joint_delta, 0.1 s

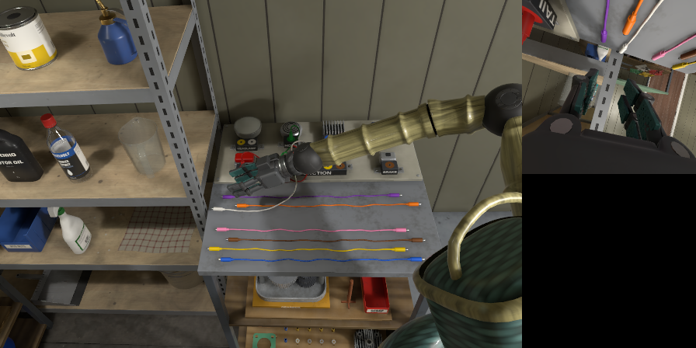R joints 112 15 60 99 28 -3 80, 756 284 933, 21 88 -43, -97 23 0, 46. Torso joints 508. Base. Camera -71 274 1845, 68 -5 -73, -17 -98 -9

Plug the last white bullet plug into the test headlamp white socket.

R394534602526459605460500 B500500500
